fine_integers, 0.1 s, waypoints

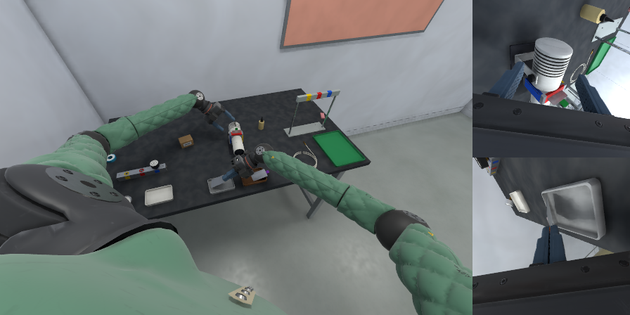R 533 368 67, -62 56 -56, 32 -47 -82, 0. L 803 542 118, 34 -63 -70, 46 -54 71, 80. Camera 130 51 803, 55 35 -76, 54 -84 0
53307,36753,6689,-20806,-7640,5484,13,80347,54184,11835,22296,7399,1679,8003

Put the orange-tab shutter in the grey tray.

53289,36785,5489,-20812,-7648,5480,42,79408,56022,15035,22233,7469,1591,8003
